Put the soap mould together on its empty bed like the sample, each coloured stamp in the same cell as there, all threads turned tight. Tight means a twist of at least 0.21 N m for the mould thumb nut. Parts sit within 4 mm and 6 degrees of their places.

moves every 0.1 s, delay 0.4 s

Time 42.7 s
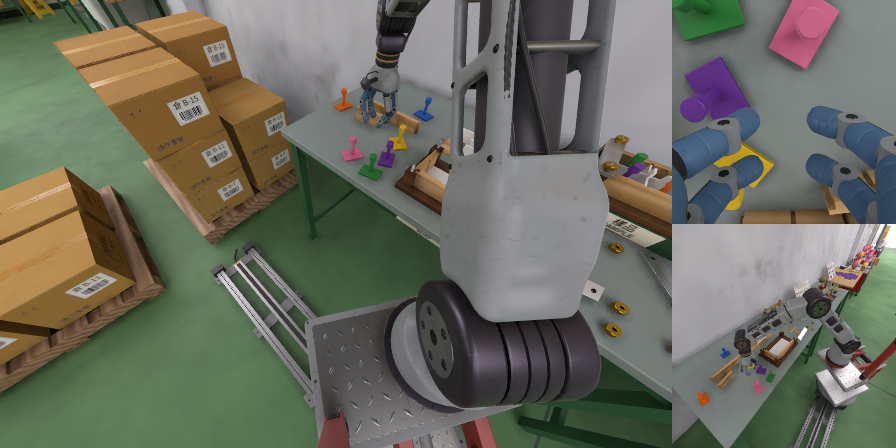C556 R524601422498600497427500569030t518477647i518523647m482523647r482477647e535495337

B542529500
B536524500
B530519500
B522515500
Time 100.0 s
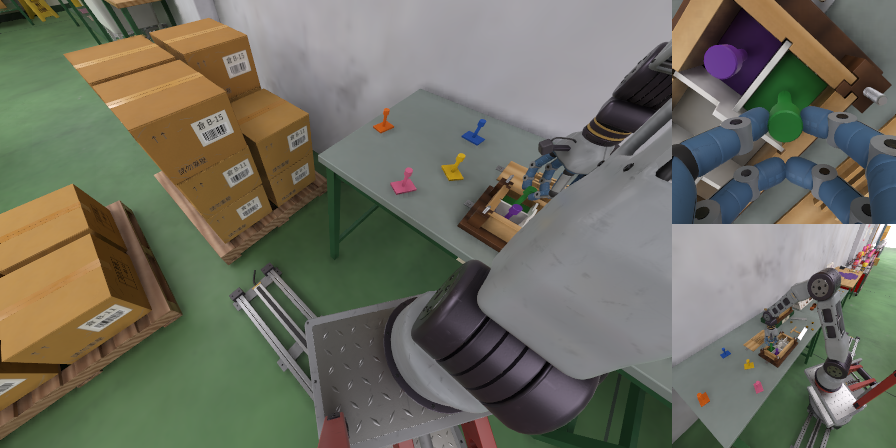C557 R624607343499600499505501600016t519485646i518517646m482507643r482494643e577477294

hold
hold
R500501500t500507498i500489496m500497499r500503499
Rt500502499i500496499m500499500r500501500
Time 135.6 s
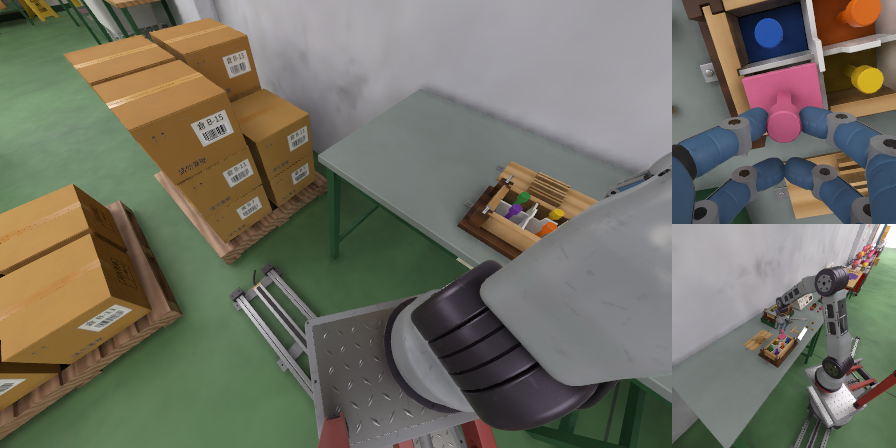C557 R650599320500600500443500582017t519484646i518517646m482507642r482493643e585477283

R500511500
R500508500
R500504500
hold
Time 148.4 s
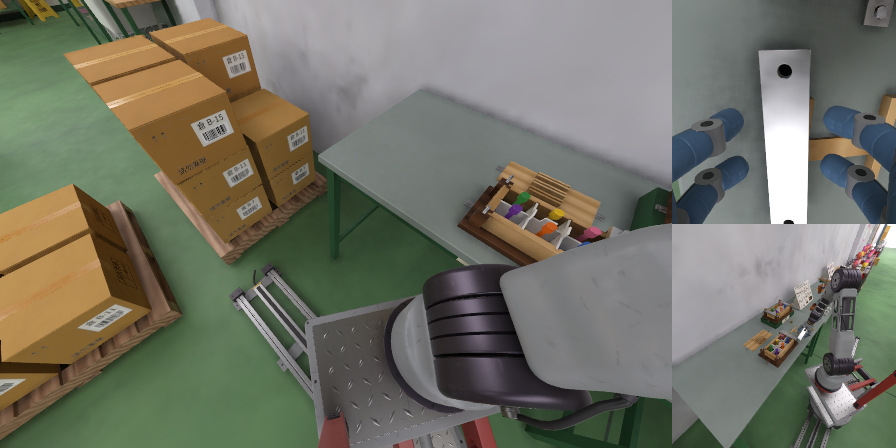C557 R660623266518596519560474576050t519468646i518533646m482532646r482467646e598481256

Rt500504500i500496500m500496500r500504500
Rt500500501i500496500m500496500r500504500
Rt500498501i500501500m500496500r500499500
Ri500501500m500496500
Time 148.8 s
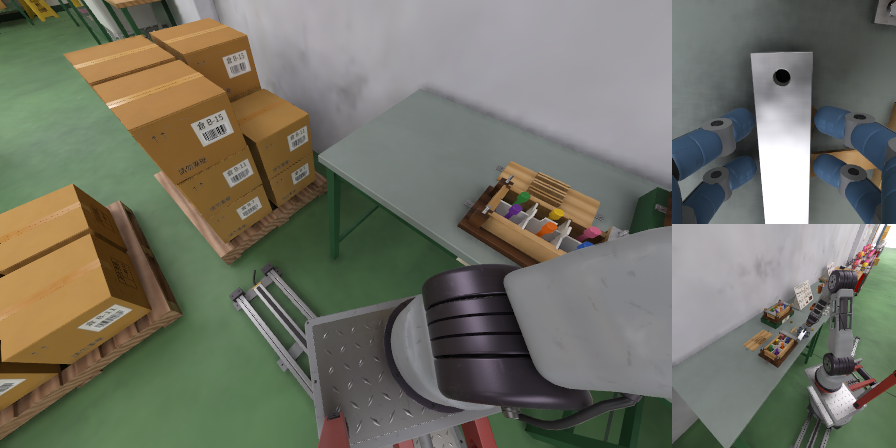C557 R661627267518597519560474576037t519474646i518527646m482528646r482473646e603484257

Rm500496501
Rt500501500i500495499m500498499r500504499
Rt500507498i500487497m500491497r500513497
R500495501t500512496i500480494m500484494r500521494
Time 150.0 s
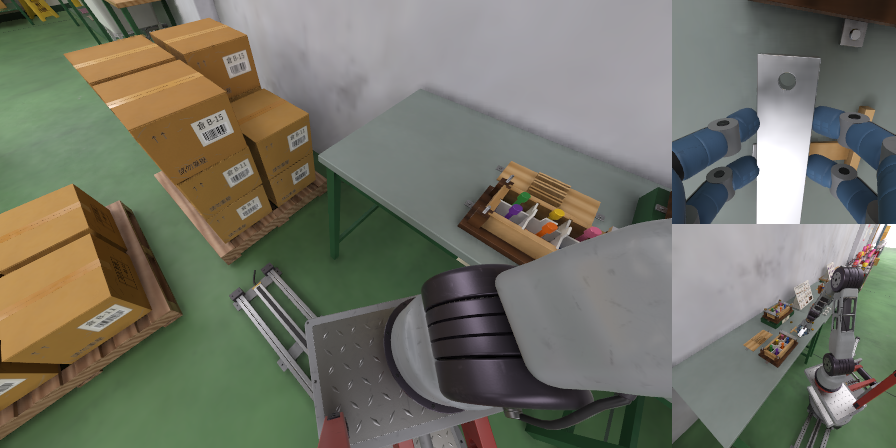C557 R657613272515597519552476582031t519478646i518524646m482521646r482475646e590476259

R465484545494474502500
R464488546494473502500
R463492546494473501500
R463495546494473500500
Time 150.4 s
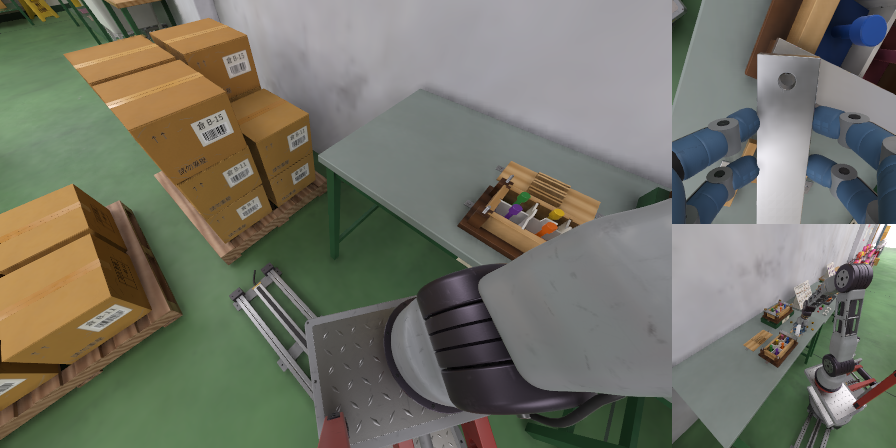C557 R646601286506599516526483595031t519478646i518524646m482521646r482475646e578471264

R463498547494472500500
R463500547494472500500
R463502547495473499500
R463506546495473498500
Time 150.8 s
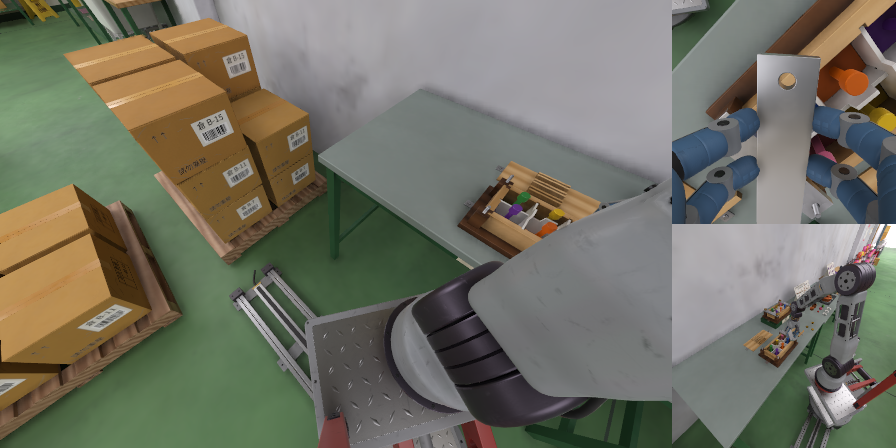C557 R628596308500600506481494598031t519478646i518524646m482521646r482475646e567469272

R464509544495474497500
R469511538496478497500
R476512529498483498500
R485512518499489499500
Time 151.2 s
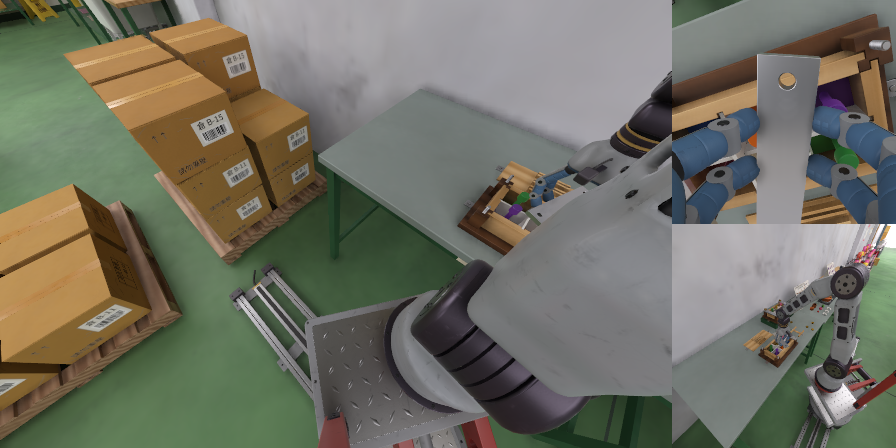C557 R611597328502600496443504582031t519478646i518524646m482521646r482475646e563469280

R492510510500494499500
R497505504
R499501501
hold
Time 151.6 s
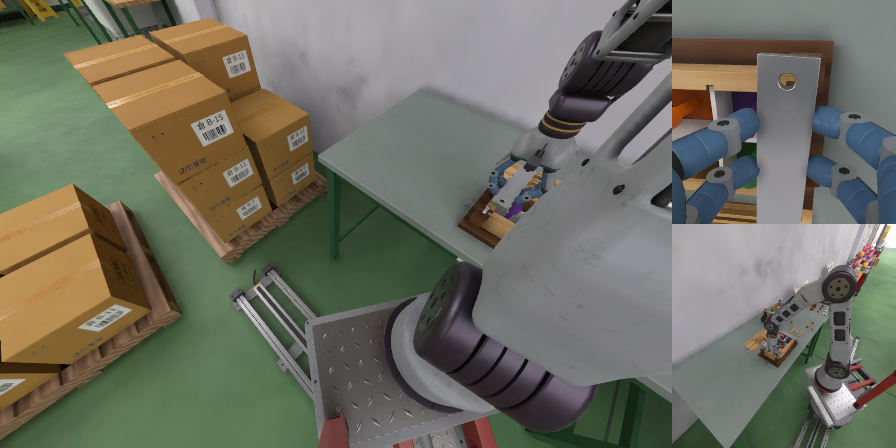C557 R601602341507599492424510564031t519478646i518524646m482521646r482475646e562472290

hold
R500501500
R501502500501501500500
R501502499
R500502499501500500500
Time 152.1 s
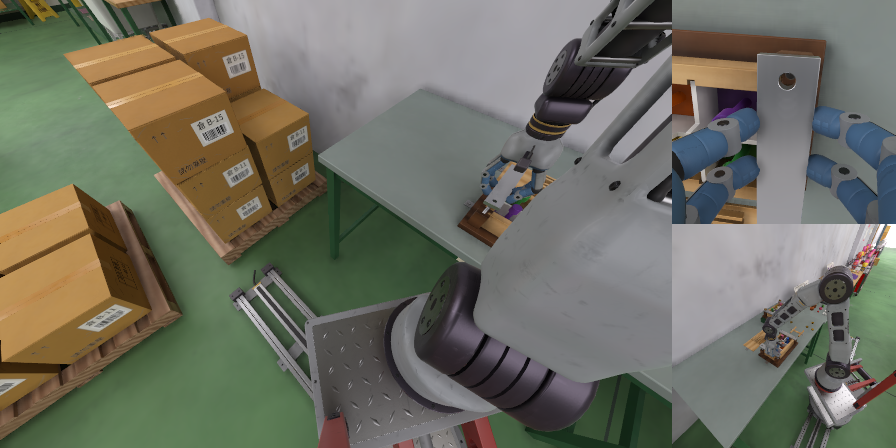C557 R600604342507599493422510562031t519478646i518524646m482521646r482475646e562472291

R499503500501500500500
R500504500
R500505500
R500506500
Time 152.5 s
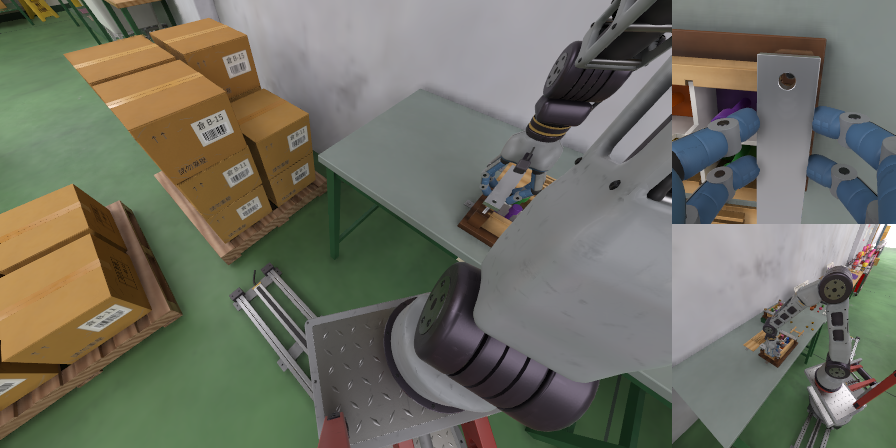C557 R600605342507600494423510563031t519478646i518524646m482521646r482475646e563472291

R500509500
R500512500
R500512500
R500508500
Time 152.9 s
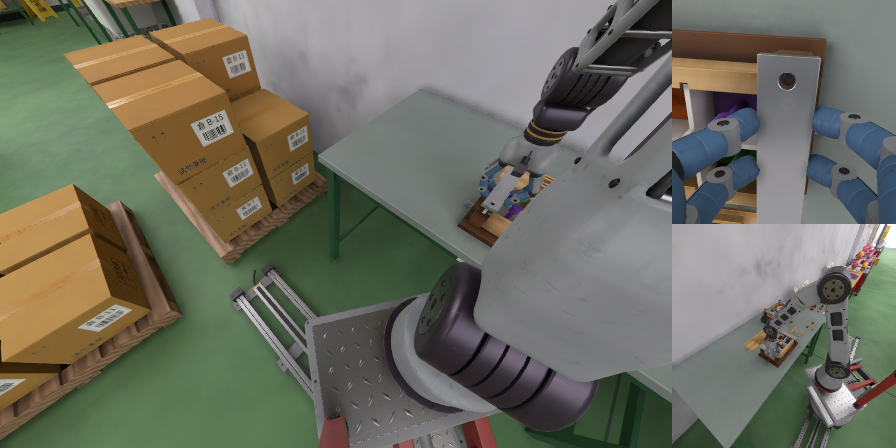C557 R600607342507600494423509563031t519478646i518524646m482521646r482475646e564473293

R500504500
R500501500
hold
hold
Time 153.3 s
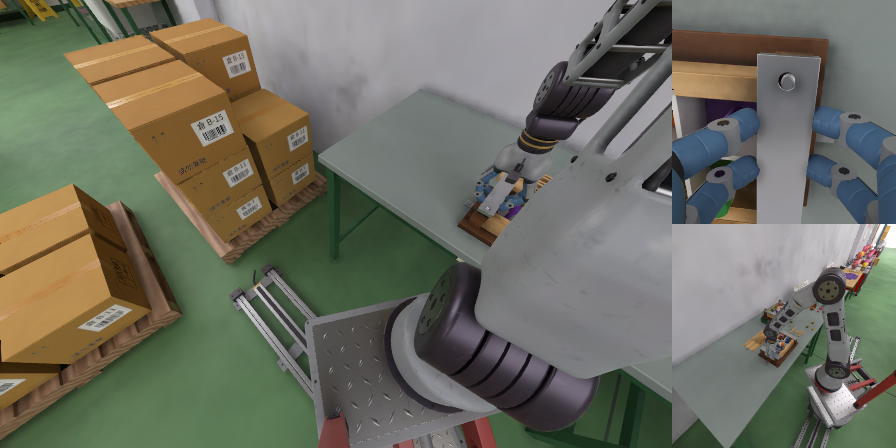C557 R600611342507600494423509563031t519478646i518524646m482521646r482475646e565474295

R500500500t500509498i500486496m500486496r500515496
R500501500t500503499i500495499m500495499r500505499
Rt500499500i500501500m500501500r500499500
hold
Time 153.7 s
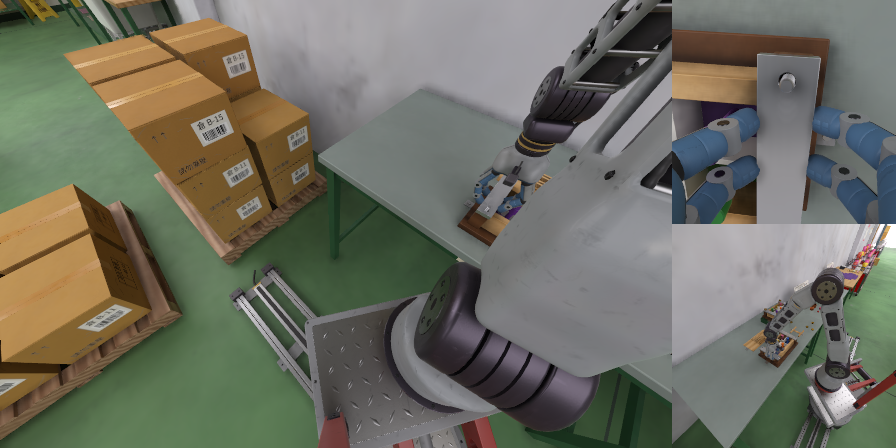C557 R600613342507600494423509563031t519478646i518524646m482521646r482475646e566475296

Ri500501500m500501500
Rt500499500m500501500r500500499
R500499500t500497500i500503500m500503500r500498500
R500497500t500493500i500506500m500509500r500494500
R502493499i500506500m500508500r500494500
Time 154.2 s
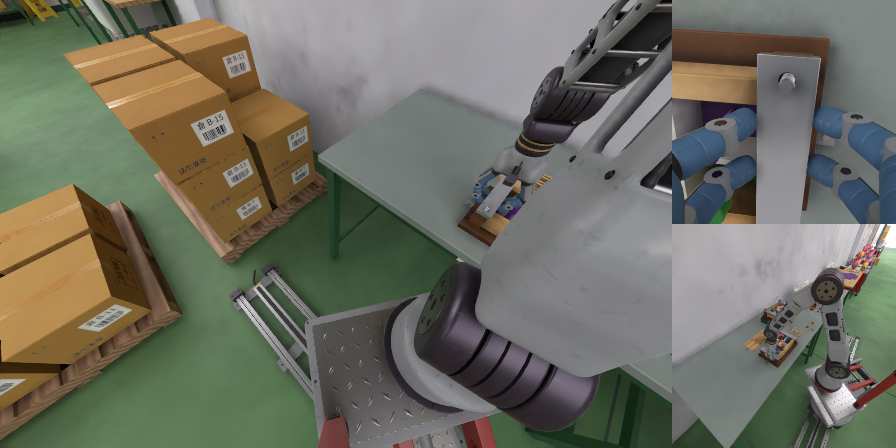C557 R600613342507600494423509563035t519476646i518527646m482524646r482472646e566475296

R505488498i500503500r500496500
R514481493i500501500r500499500
R526476487501499500500r500501500
R539478481502498500500
R547484476502498500500
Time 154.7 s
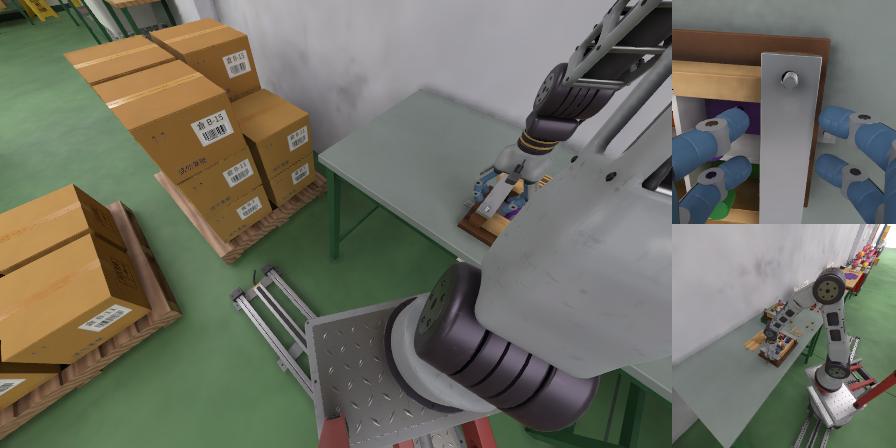C557 R601611341507600494423509563047t519469646i518532646m482531646r482468646e565474295

R551490474501498500500
R552494474501497500500
R553498474502497499500
R553500473502498499500
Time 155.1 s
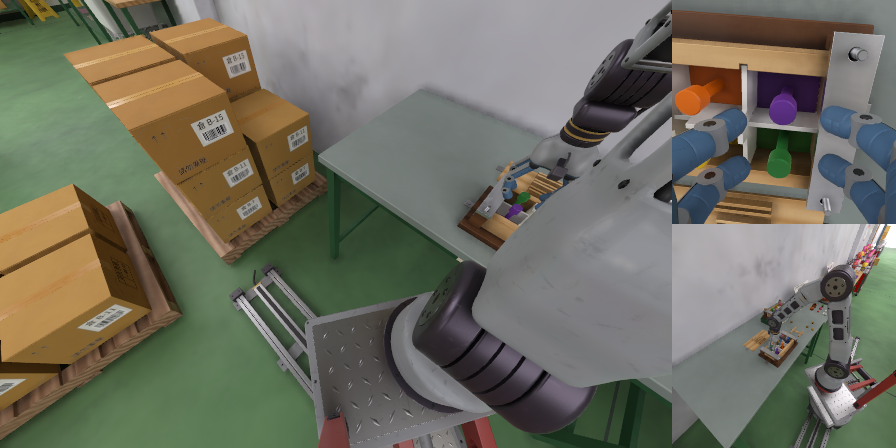C557 R617601334507600497422507562047t519469646i518532646m482532646r482468646e567471286

R553502473501498499500
R553503474501498500500
R553505474502498500500
R553506474502498499500
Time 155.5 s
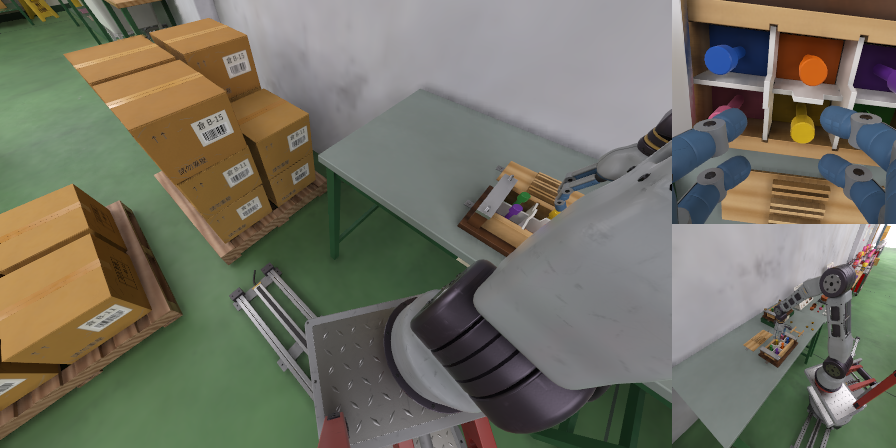C557 R637599324507600500419505559048t519469646i518532646m482532646r482468646e574473283

R552508474501498499500
R552509474501498499500
R552510473502497500500
R552511474502497500500
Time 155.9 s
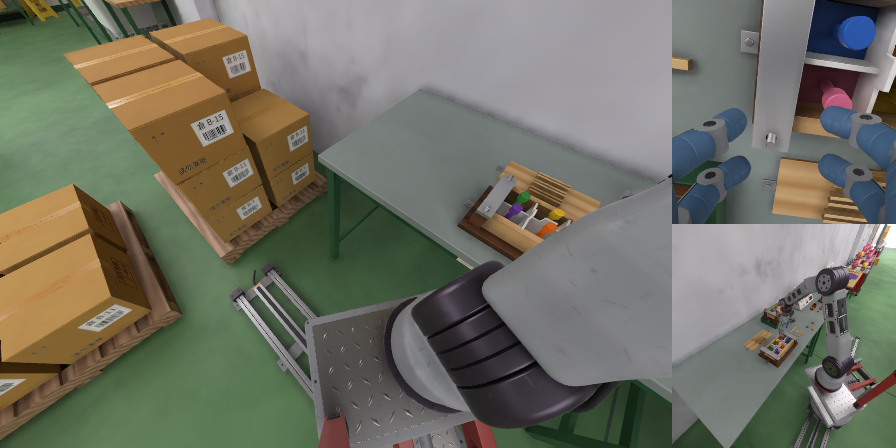C557 R660601313506600503418503557048t519469646i518532646m482532646r482468646e588477280

R552513474502498499500
R551514475501498499500
R551516474501498500500
R549519476502498500500
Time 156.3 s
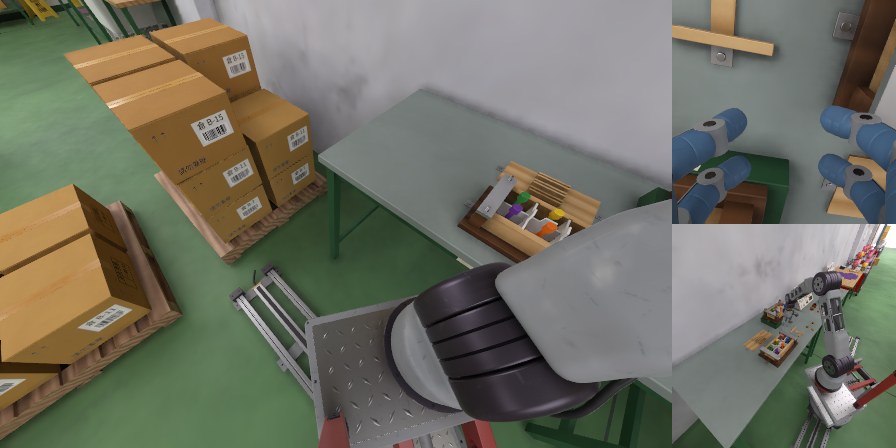C557 R686606300505600507415501553048t519469646i518532646m482532646r482468646e607489276

R543521478
R535521483501499499500
R522518489501499499500
R510514495
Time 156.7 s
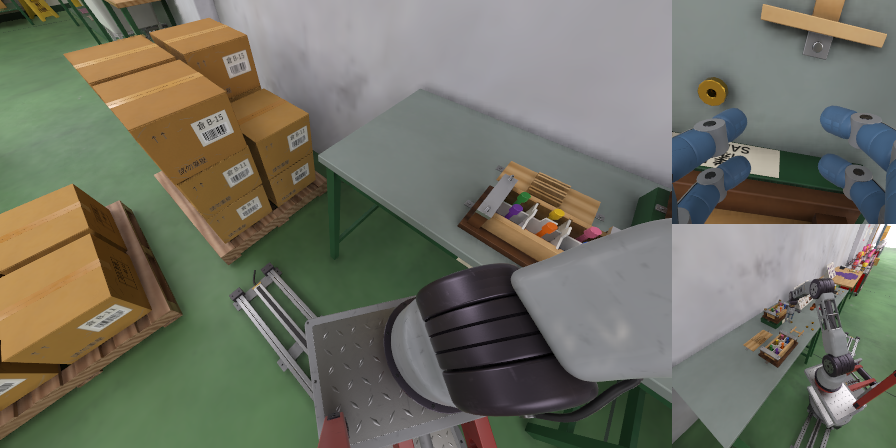C557 R708613289505599509414499550048t519469646i518532646m482532646r482468646e624503271

R503507499
hold
R500500500
R500500500
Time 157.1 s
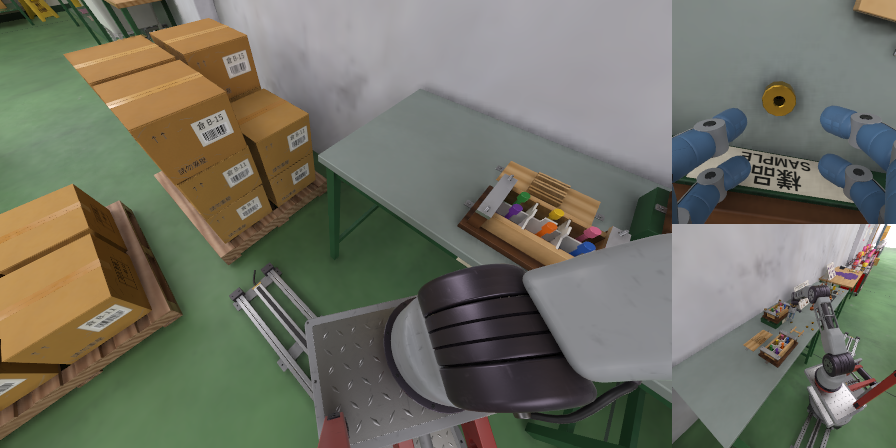C557 R718620284505599511413499549048t519469646i518532646m482532646r482468646e631513268

R500501500t500501500i500498500m500499500r500501500
R500507500500499500500t500504500i500495500m500495500r500505500
R500514500500498500500t500508500i500492500m500492500r500508500
R499517500500498500500t500510500i500489500m500489500r500511500
R499516500500498500500t500511500i500488500m500489500r500511500
R500510500t500505500i500496500m500495500r500505500
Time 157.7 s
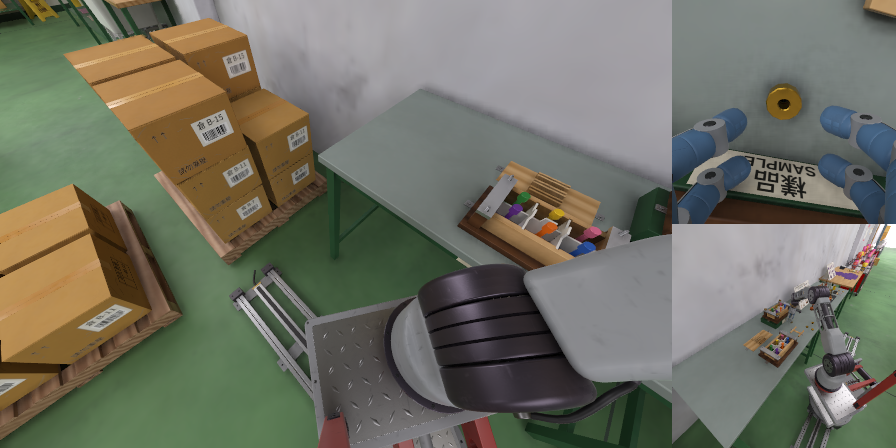C557 R718622284505599511413499549047t519469646i518531646m482532646r482468646e632515268

R500503500t500504499i500493498m500493498r500507498
Rt500509496i500484494m500486494r500514494
Rt500516493i500476489m500478490r500522490
Ri500477490
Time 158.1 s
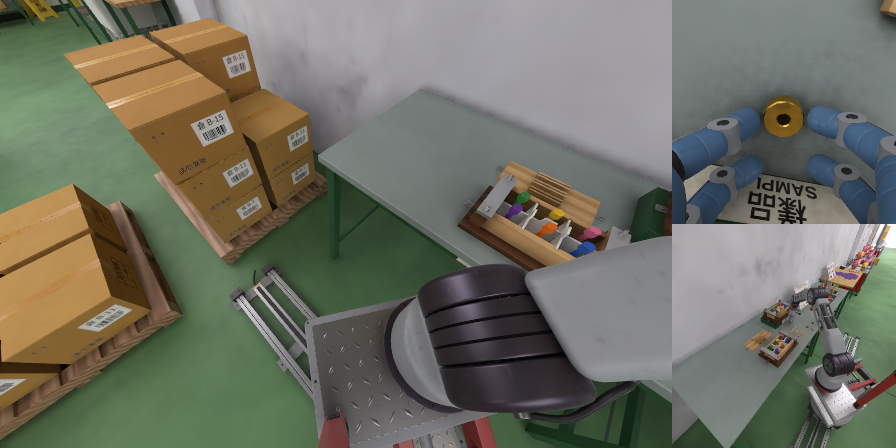C557 R718628284505599511411499546027t519479646i518521647m482522646r482478646e634517268

Rt500517494i500476491m500488496r500512496
R500499500i500477491m500491497r500509497
R500493500
R498486501500499500500i500476490
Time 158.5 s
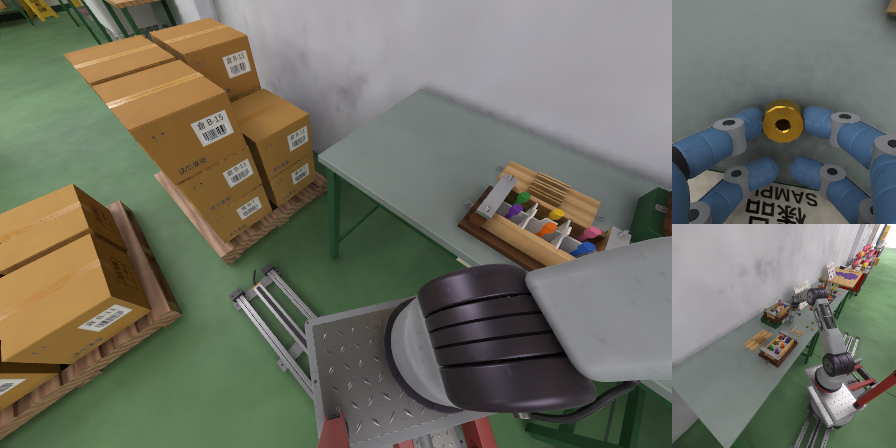C557 R718629284505599511411499546021t519482645i518518645m482506640r482494640e634518268

R491475506500497500500
R481467513500495500500
R471464520500491500500
R462467526499488500500
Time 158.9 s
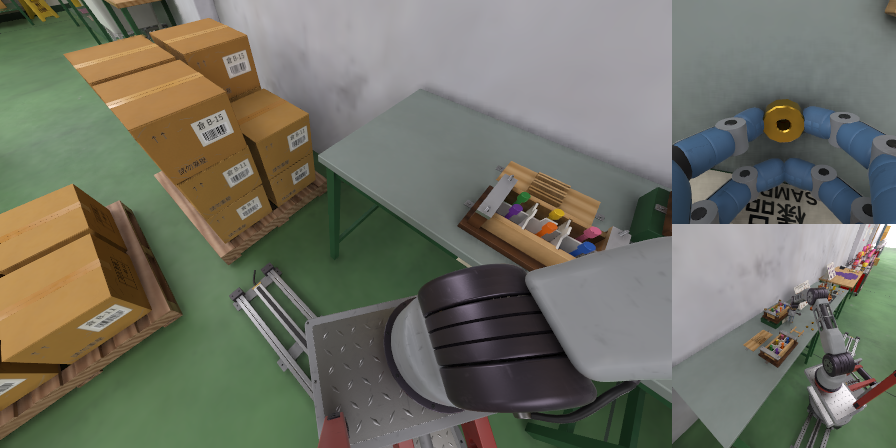C557 R718628284505599511411499546020t519482646i518518646m482506642r482494641e634517268

R456472530499487500500
R454477532500487501500
R453481532500486501500
R452484532499486500500
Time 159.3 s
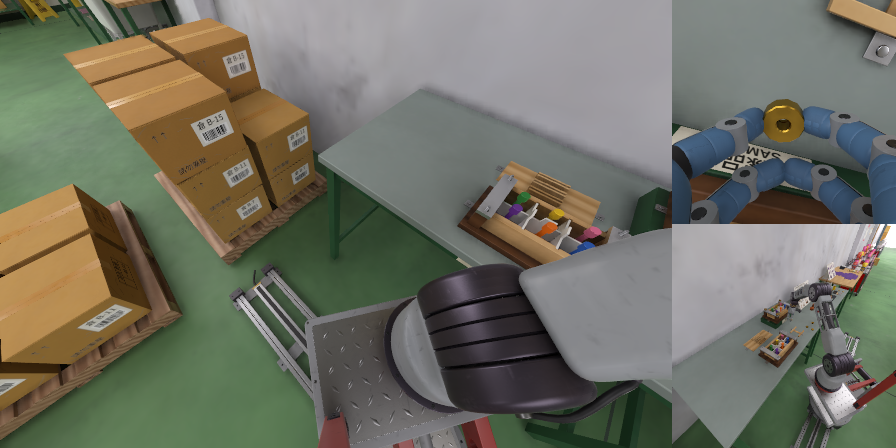C557 R710615289504599511408500539020t519482646i518518646m482506642r482494641e626506270

R451488533499486500500
R452492533500486501500
R457497529500487501500
R463501525500489501500
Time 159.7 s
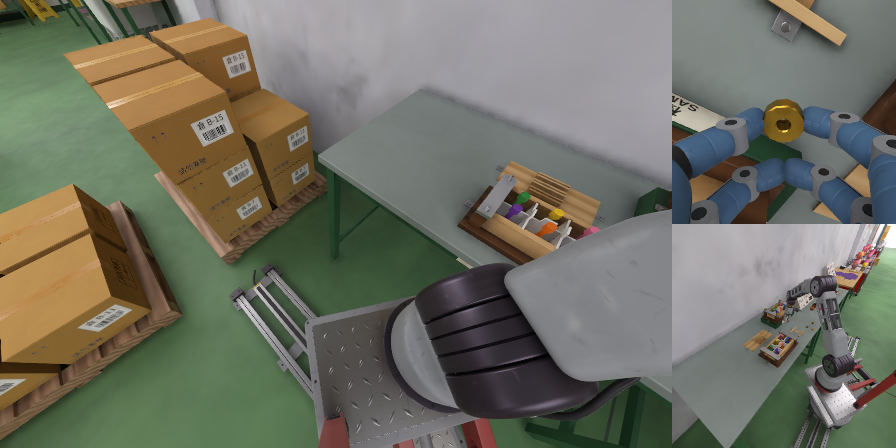C557 R691605302502599511402500520020t519482646i518518646m482506642r482494641e611492276

R475505517500492500500
R487507509500496500500
R495505503
hold
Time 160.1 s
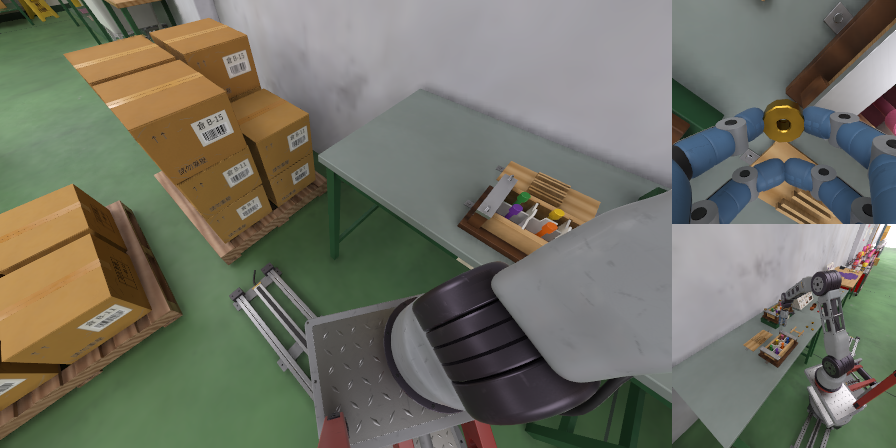C557 R670601316500599511400500499020t519482646i518518646m482506642r482494641e598483281

hold
hold
R500502500500499500500
R500505500501499500500
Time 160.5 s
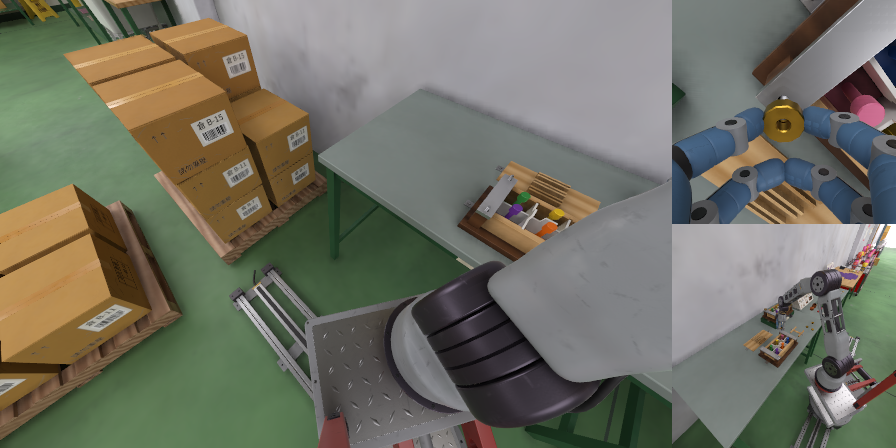C557 R663603321499599510400500492020t519482646i518518646m482506642r482494641e595482283

R500505500
R501504499
R500505500
R500507500
R500508500
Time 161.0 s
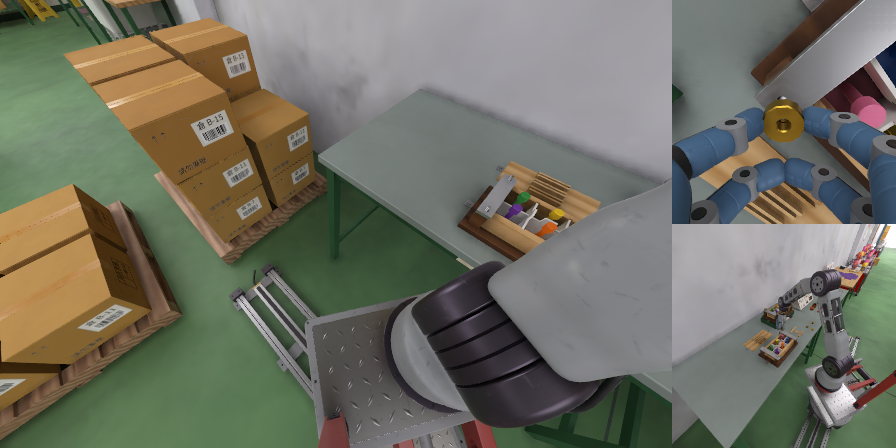C557 R663604321499599511400500491020t519482646i518518646m482506642r482494641e596482283

R500507500
R500504500500501500500
R501501500500504500500
R502501500500514500500
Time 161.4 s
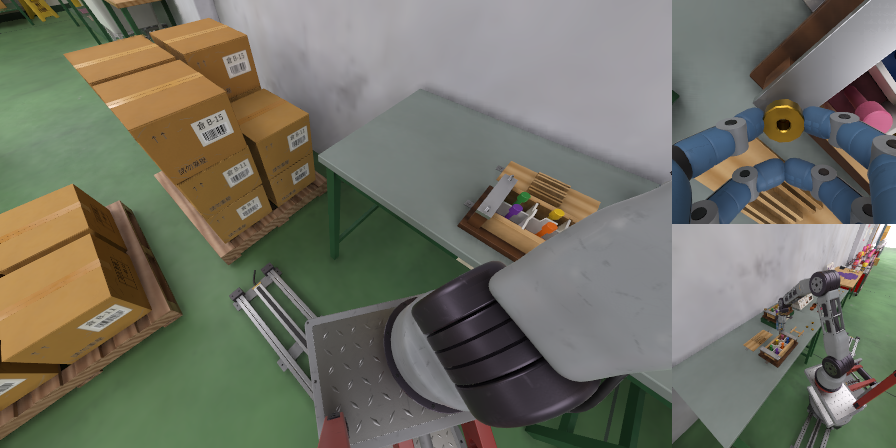C557 R663607321499599511400500491020t519482646i518518646m482506642r482494641e597483283

R504501499500526500500
R505501498500539500500
R506501497500548500500
R506501496500552500500
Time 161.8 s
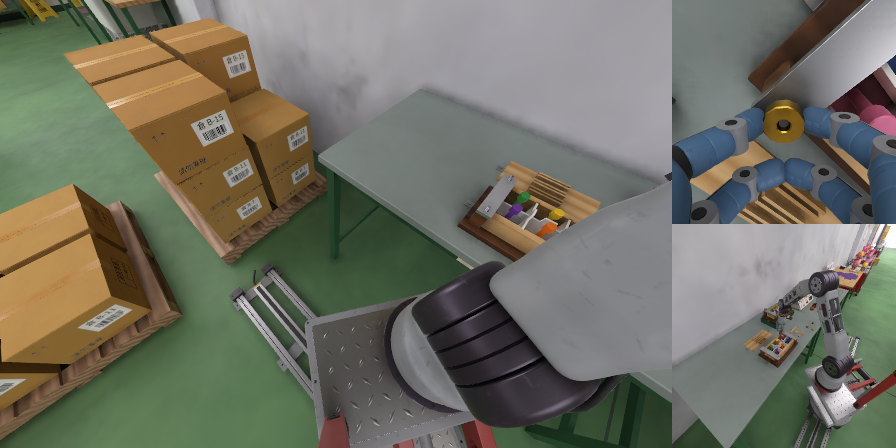C557 R663608321499599511400500493020t518482646i518518646m482506642r482494641e598484284

R506501495500553500500
R505501494500553500500
R503501493500552500500
R502501493500552500500
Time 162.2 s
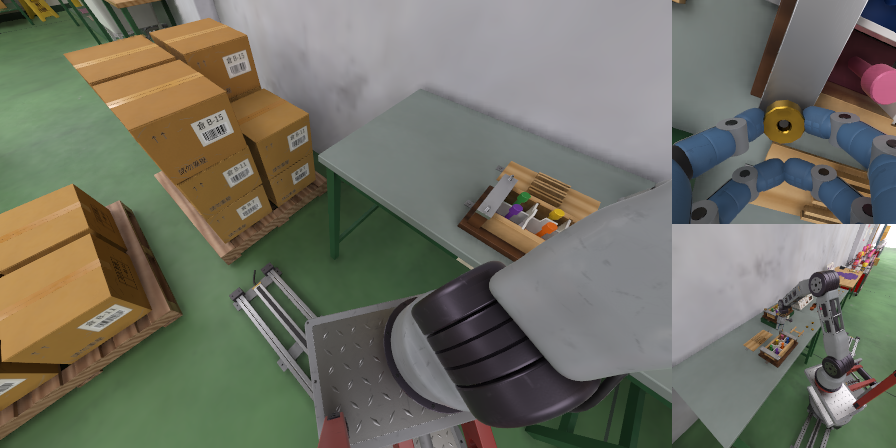C557 R665608320506599509416500554020t518483646i518519646m482506642r482494641e597483284

R501501493499553500500
R499501493499553500500
R498500493500555500500
R496500493500557500500
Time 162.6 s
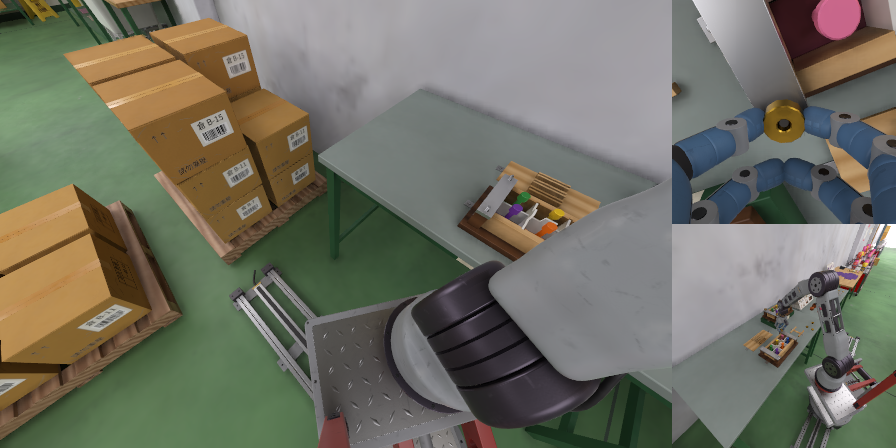C557 R667608317510599502478500598020t518482646i518518646m482506642r482494641e597483285

R495501494500558500500
R494501496500558500500
R493500497499558500500
R493500498499558500500
